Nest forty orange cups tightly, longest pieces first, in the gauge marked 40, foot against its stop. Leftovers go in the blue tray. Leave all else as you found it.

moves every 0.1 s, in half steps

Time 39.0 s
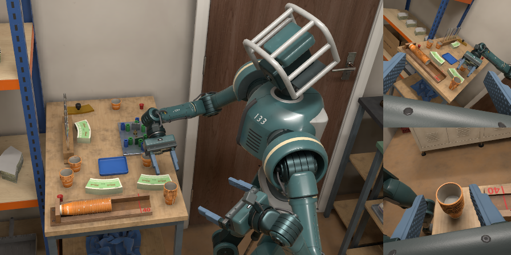C536 R500792577533547418407500463060e538780670 L532723483429521568565481573110e605777461

hold
R504512491
R508526482
R511538478
R510542476
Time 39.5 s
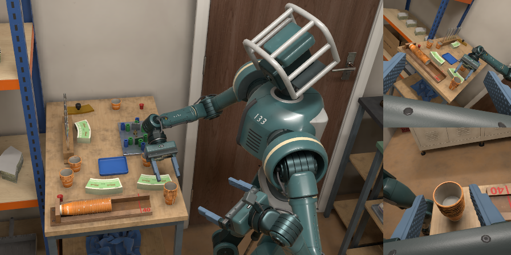C536 R502798573533547418407500463060e538782668 L532723483429521568565481573110e605777461

R510542476
R510538481
R507528487
R504518491
hold
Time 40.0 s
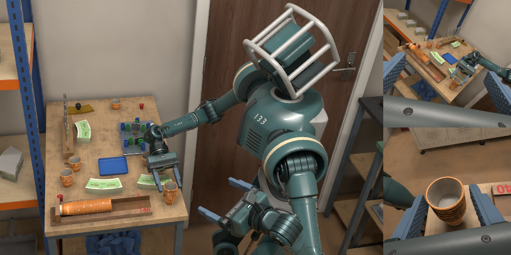C536 R504805569533547418407500463060e540785665 L532723483429521568565481574110e605777461

R500502500
hold
hold
R500500500500500500485
hold
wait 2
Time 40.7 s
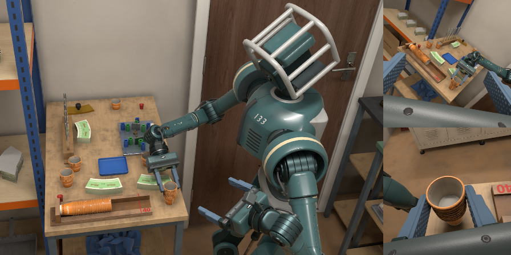C536 R504805569533547418407500463048e540785665 L532723483429521568565481573110e605777461

hold
hold
R500490500501498502500
R500472500504496502500
R498458501507492508500
R497452502511486515500
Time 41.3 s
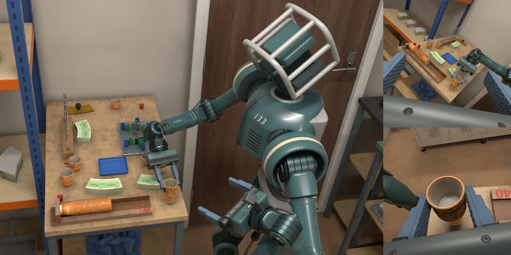C536 R504800569534550420408498460047e537783665 L532723483429521568565481573110e605777461

R496456500515482522500
R495462498516478523500
R491470496517476525500
R489478497517476525500e454478471
R488484495518476524500
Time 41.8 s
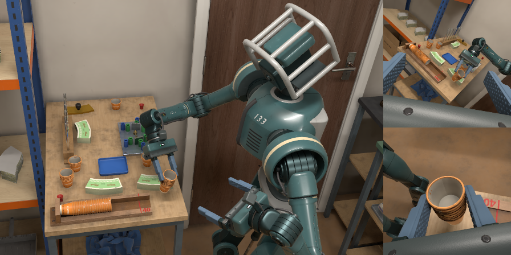C536 R502791569535568435420486442047e525776661 L532723483429521568565481574110e605777461

R488490495518476524500
R486494496518478527500
R486498496518478527500
R484500495517476525500
R483502494517476525500
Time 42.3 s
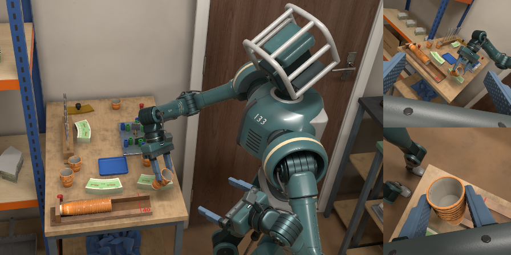C536 R498790567529584455438480424047e515769654 L532723483429521568565481574110e605777461

R483506494518478524500
R483508494518478524500
R481508495517478525500
R481510495518478527500
R481512495518478527500
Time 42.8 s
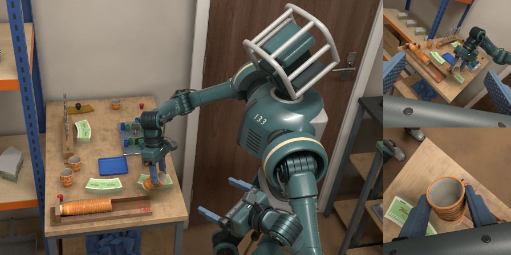C536 R493792566515595474460482410047e509763646 L532723483429521568565481574110e605777461

R480512493517476525500
R477514492518476524500
R477514492518476524500
R478516494518478527500
R478516494518478527500
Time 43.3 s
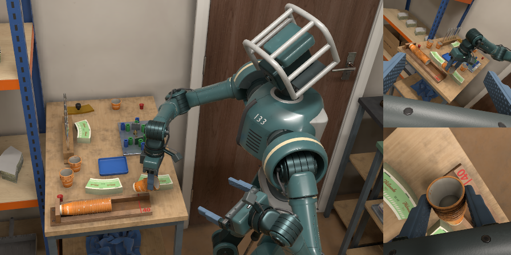C536 R488796564496600491484491402047e505758640 L532723483429521568565481574110e605777461

R477518492517476525500
R476520490518476524500
R475522493518478524500
R475522493517478525500
R475524493517478525500
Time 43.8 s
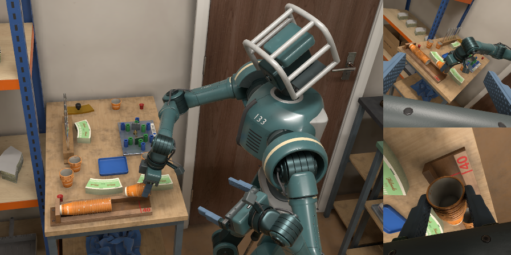C536 R481802562473596504506506400047e503755634 L532723483429521568565481574110e605777461

R476524490517476525500e500502479
R477524492517478525500
R478526494515480522500
R481520495512484516500
R485516497510488513500
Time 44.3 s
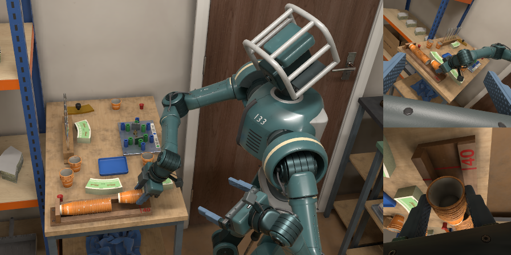C536 R476808560453588510522522405047e503755629 L532723483429521568565481574110e605777461

R492512498505492509500
hold
hold
hold
R495512498
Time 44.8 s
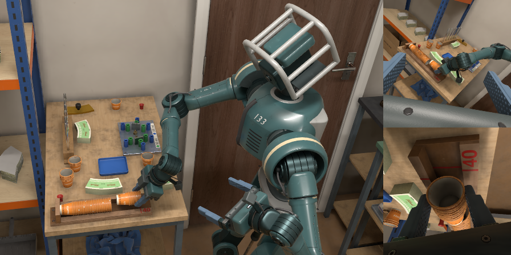C536 R474810559449586510524525406047e503755629 L532723483429521568565481573110e605777461

R487522498
R475522493497500499500
R466514492
R459508489
R459502489
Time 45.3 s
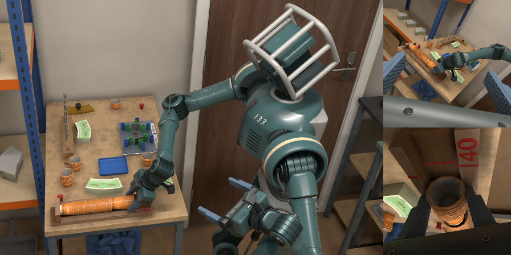C536 R467814558450586509524524406047e503756626 L532723483429521568565481574110e605777461

R463500491500500500497
R471498493
R478498494
R486500496
R492500498
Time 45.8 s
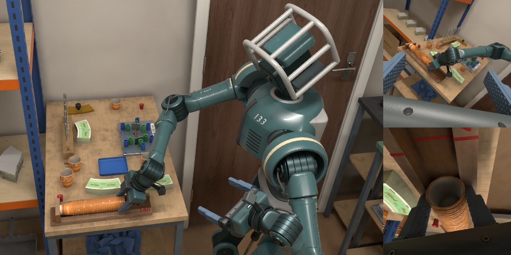C536 R461814556450586509524524406048e503754623 L532723483429521568565481574110e605777461

hold
hold
hold
R496498500499500503512
hold
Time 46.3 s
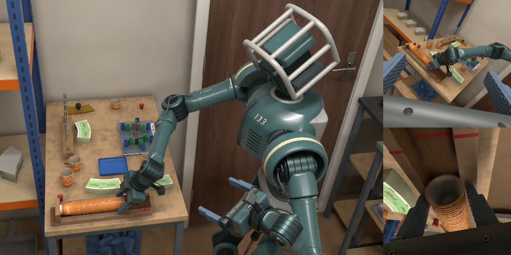C536 R460814556449586509524524406056e503754623 L532723483429521568565481573110e605777461

hold
hold
R504492500
R512474498
R514464497496504498500
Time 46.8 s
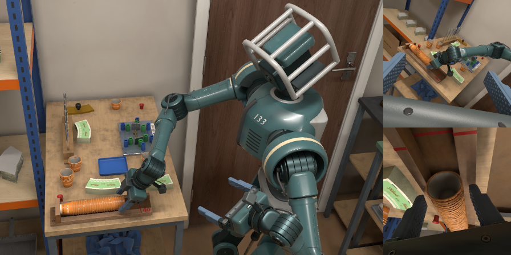C536 R462810555449586509524524406060e502753623 L532723483429521568565481573110e605777461

R512470498488512495500e499500510
R504480502483520494500e503510514
R499488507480526493500e504512516
R494490510477528492500e502506520
R490490510476528490500
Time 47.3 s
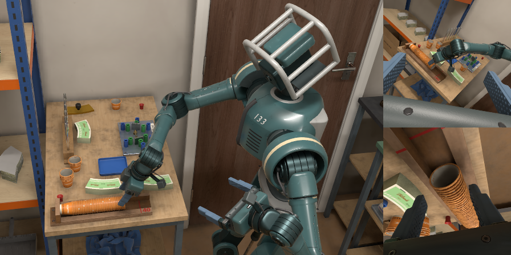C536 R462805557456590503505506400060e502754627 L532723483429521568565481573110e605777461

R486490512474528491500
R485492513475530493500
R483490514477530492500
R481490515476528490500
R481492515476528490500
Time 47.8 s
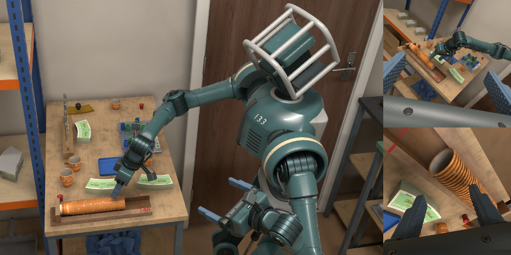C536 R457803561464593494477485404060e503756633 L532723483429521568565481573110e605777461

R479492516477528492500
R479492516477528492500
R478492517477528492500
R478492517477528492500
R478492517475528493500
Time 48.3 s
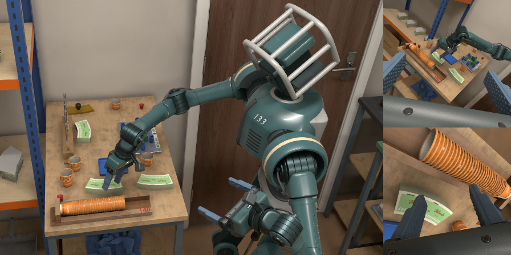C536 R451800565468593483452468418060e504757639 L532723483429521568565481573110e605777461

R477492516474528491500
R475490517476528490500
R475492517477528492500e510514513
R473492518477530492500
R474492519477530492500
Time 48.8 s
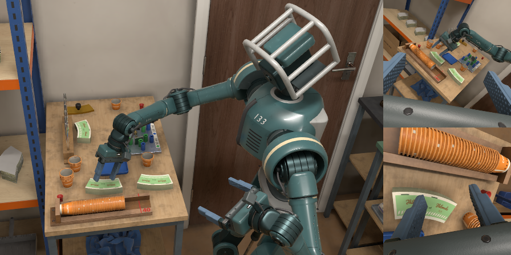C536 R444798570469591471430458443060e507760643 L532723483429521568565481573110e605777461

R474492519477528492500
R473494518477528492500
R473492518477528492500
R473492518474528491500
R471494518474528491500
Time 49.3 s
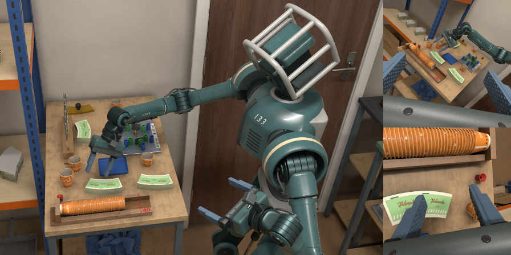C536 R437796575467585459415454473060e508762647 L532723483429521568565481573110e605777461

R473494518477528492500
R473494518477530492500
R473494518477530492500
R473494518477528492500
R473494518477528492500
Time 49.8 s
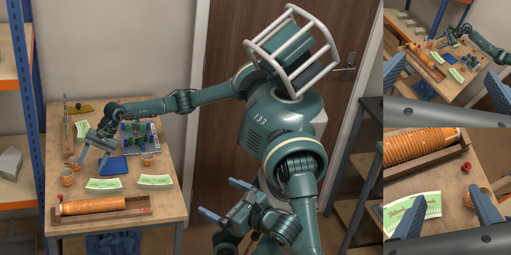C536 R430794579462579451409459505060e510764649 L532723483429521568565481573110e605777461

R473496518476528490500
R470496517476528490500
R470496517475530493500
R474496515477530492500
R475498517477528492500e509514495
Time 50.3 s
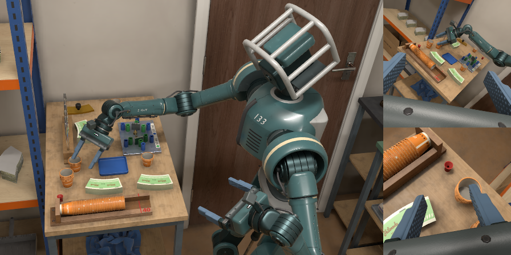C536 R422793584454571446412471538060e512767649 L532723483429521568565481573110e605777461

R474496515477528492500
R476500514477528492500
R477500513477530492500
R478502510477530492500
R480504509477528492500
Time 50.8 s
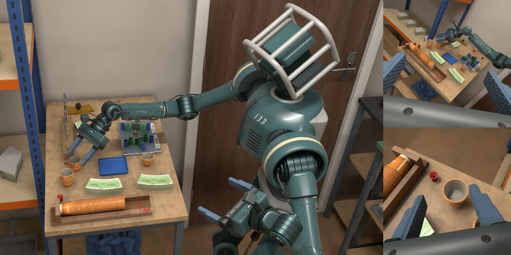C536 R416793588445563445424489564060e514770648 L532723483429521568565481574110e605777461

R485508506480524493500
R490506503485518494500
R494504501488514495500
R496504500492510498500
hold
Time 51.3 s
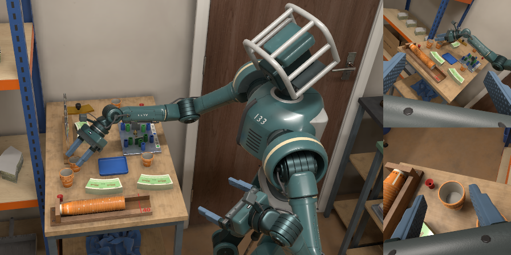C536 R414794588440559446433500575060e515772646 L532723483429521568565481573110e605777461

hold
hold
R495512496
R489526493
R483540487
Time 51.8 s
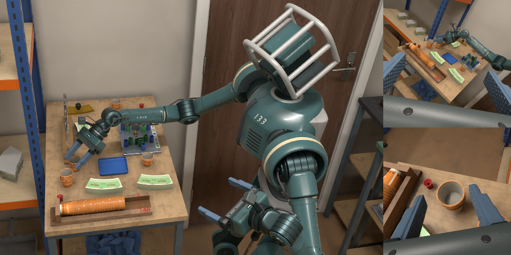C536 R412798587440558446433500575060e515772645 L532723483429521568565481574110e605777461

R480544486
R483544487
R487538489
R491530492
R494520494
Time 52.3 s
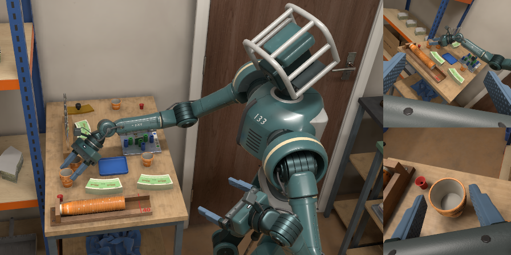C536 R408808584440559446433500575060e512771637 L532723483429521568565481574110e605777461

R496508498
hold
R500500500
hold
R500500500500500500497
hold
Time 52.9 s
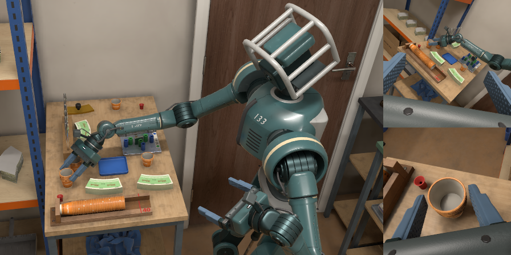C536 R408809584439559446433500575057e512771636 L532723483429521568565481573110e605777461

R500500500500500500497
hold
R500500500500500500497
hold
R500500500500500500497
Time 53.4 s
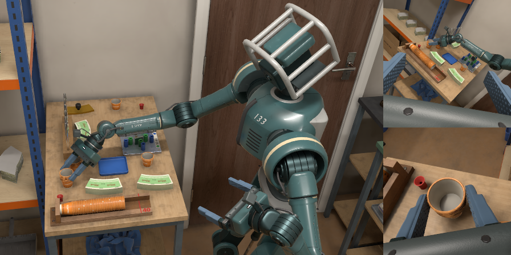C536 R408809584439559446433500575051e512771636 L532723483429521568565481573110e605777461

hold
hold
hold
R500500500500500500497
R500500500500500500496
R501500502500500500509
